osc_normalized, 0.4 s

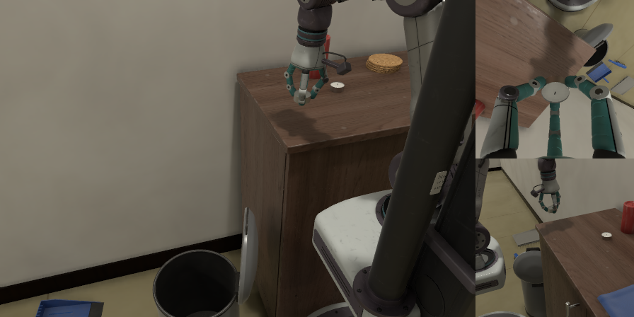R 384 91 886, 7 2 -100, 0 100 2, 32, tips 0 -21 123, 20 11 123, -21 12 123. Camera -349 445 1297, 78 -21 -59, -27 -96 -2

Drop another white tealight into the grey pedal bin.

[-0.035, 0.593, -0.112, 0.051, -0.026, 0.000, 0.71, 0.000, 0.000, 0.000, 0.000, 0.000, 0.000, 0.000, 0.000, 0.000]
